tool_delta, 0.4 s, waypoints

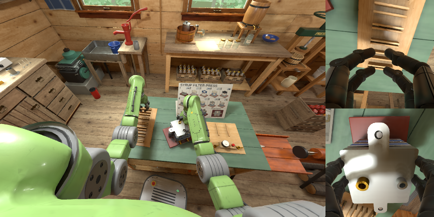R 151 708 374, -1 100 -1, 35 0 -94, 113, tips 18 -65 147, 18 64 147, -18 64 147, -18 -65 147. L -148 675 500, 0 100 0, -100 0 1, 14, tips 18 15 146, 18 -15 146, -18 -15 147, -18 15 147. Base. Camera 845, 0 80 60, 100 0 0

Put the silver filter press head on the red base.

R499500507500500500485t500544499i500434490m500434491r500566491 L500500500500499500499t500499500i500499501m500500500r500500499 B500500500
